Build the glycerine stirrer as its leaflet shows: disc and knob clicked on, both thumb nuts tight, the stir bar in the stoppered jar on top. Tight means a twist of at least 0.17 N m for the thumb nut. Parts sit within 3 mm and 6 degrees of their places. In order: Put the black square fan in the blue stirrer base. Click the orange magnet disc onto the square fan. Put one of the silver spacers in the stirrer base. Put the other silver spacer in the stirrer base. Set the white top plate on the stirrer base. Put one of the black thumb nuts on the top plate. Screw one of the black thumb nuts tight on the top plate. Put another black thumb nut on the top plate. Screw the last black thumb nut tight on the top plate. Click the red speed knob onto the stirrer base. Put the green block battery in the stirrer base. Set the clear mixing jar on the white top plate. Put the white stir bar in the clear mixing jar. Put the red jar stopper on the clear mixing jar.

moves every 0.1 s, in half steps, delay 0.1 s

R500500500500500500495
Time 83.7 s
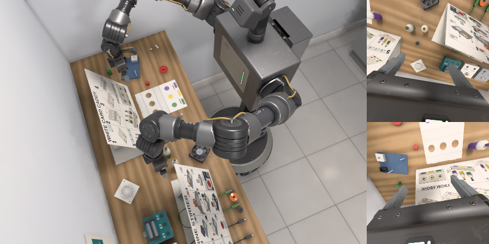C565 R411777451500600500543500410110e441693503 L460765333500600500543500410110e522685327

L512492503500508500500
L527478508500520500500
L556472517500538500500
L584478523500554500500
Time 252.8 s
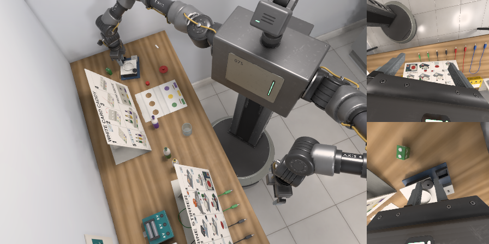C565 R393818499501600500506500600030e436706511 L566754305500600500498500400110e620659292

hold
R501500502498500501482
hold
hold
hold
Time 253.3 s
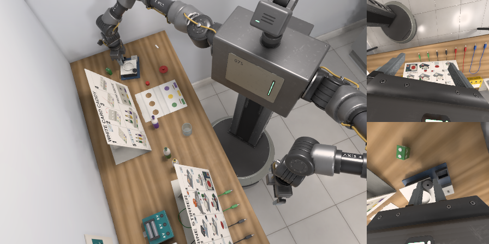C565 R393818499500600499506501600024e436706511 L566754305500600500498500400110e620659292

R502498499500526500500
R502498499500570500500
R500498500500580500500e505510507
R500498500500548500500
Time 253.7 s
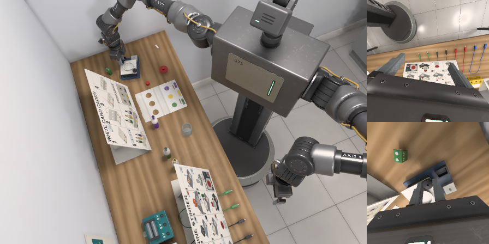C565 R393818499500600500526500596024e437706512 L565754305500600500498500400110e620659292

hold
hold
hold
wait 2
R502498499
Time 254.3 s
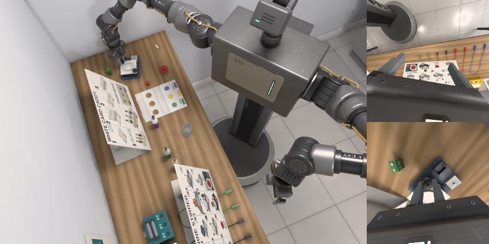C565 R393818499500600500546500589022e437707512 L565754305500600500498500400110e620658292

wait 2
R503498498500524500500
R503498498500544500500
R502498499500538500500
R499498498500518500500
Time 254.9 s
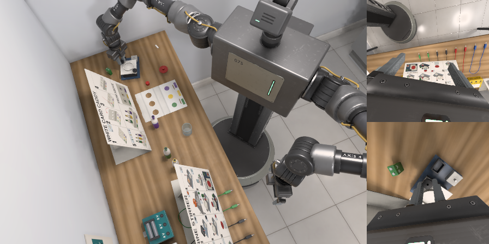C565 R393818499500600500560500580024e437707513 L565754305500600500498500400110e620658292

hold
hold
R500498500500502500516
hold
hold
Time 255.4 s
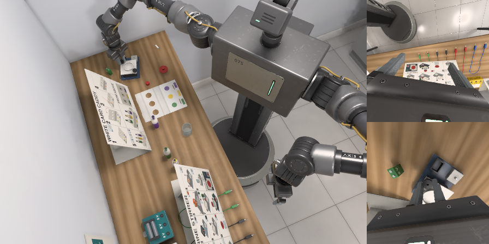C565 R393818499500600500563500578023e437708513 L566754305500600500498500400110e620658292

hold
R502494499
R503474498
R510456493500498500500
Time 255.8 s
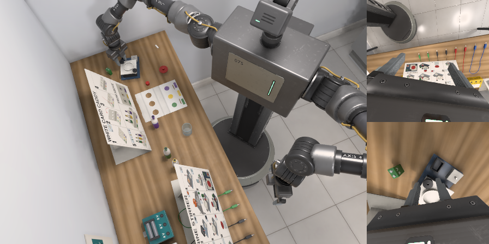C565 R393818499500600500564500577040e438707513 L566754305500600500498500400110e620658292

R539466472500490500500
R569488446500484500500e527494527
R589502432500482500500e523500518
R591502428500484500500e515498514
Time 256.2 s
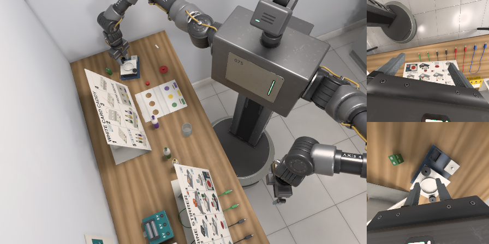C565 R402812491500600500558500582040e444705518 L566754305500600500498500400110e620658292

R591502431500484497500e505498504
R588502427499484498500e499502498
R588512430499484498500
R579520439499484498500
